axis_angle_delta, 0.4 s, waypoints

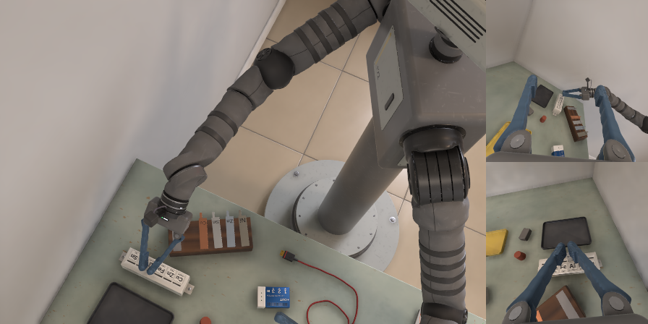R 636 352 910, 35 70 -62, 90 -44 1, 4. L 382 566 1130, 93 -36 -7, -31 -86 40, 124. Camera 507 654 2315, -6 -37 -93, -100 2 6

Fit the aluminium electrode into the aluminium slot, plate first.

right position: 0.1 -0.1 -0.2; rotation: -0.60 0.80 0.03 0.5; gripper: 1.5
left position: 0.0 0.0 0.0
